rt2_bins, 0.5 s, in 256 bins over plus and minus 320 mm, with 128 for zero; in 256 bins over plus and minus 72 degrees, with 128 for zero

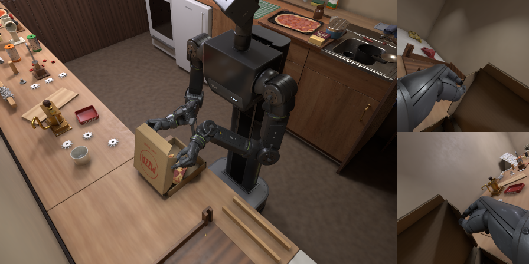R 478 -89 179, 91 36 -19, 39 -91 13, 0, tips 14 45 100, 12 57 105, 5 38 52, -8 36 47, -18 35 43. L 476 83 178, 93 -33 -19, -35 -93 -13, 0, tips 14 -47 98, 12 -59 107, 5 -38 53, -8 -36 47, -18 -35 43. Base. Camera 803 592 970, -46 -51 -73, -74 67 -1

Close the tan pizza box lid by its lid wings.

0 128 128 128 128 128 128 255 128 128 128 128 128 128 128 128 128 128 128 128 128 128 128 128 128 128 128 128 128 255 128 128 128 128 128 128 128 128 128 128 128 128 128 128 128 128 128 128
